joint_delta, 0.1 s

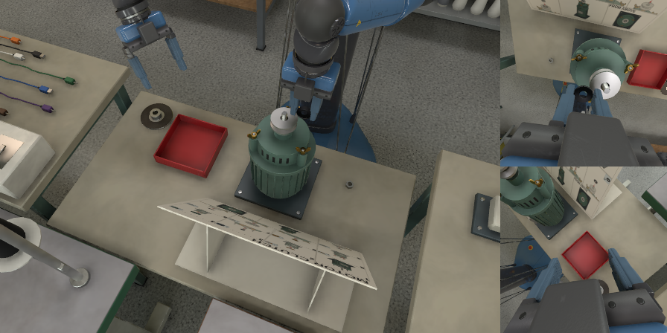R joints 45 -1 111 32 -109 -83, 394 -372 303, 33 37 -87, 75 -67 0, 80. L joints -36 17 94 0 -112 26, 446 -51 313, 0 0 -100, -17 -99 0, 31. Torso joints 844. Base. Camera 938 -45 914, -49 -13 -86, -20 98 -3

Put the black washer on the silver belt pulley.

R500499501500499500500 L469529460503514531470 B500500500
